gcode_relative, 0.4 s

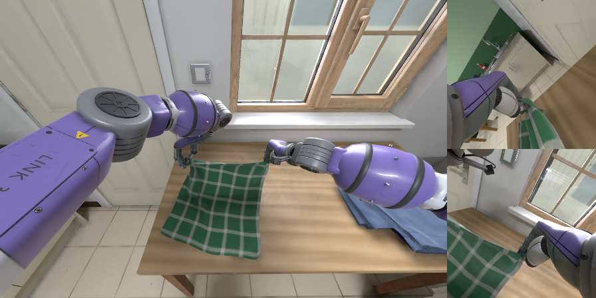R 553 -160 975, 21 18 -96, 97 4 22, 0, tips 6 50 119, 18 46 123, 4 58 127, -13 48 122. L 551 141 971, -27 10 -96, -2 -99 -10, 0, tips 20 -47 121, 16 -56 125, 4 -49 123, -12 -49 122. Base. Head 0 40. Camera 151 0 1375, 76 0 -64, 0 -100 0

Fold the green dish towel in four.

M100 (base) 0.2 0.3 0.0
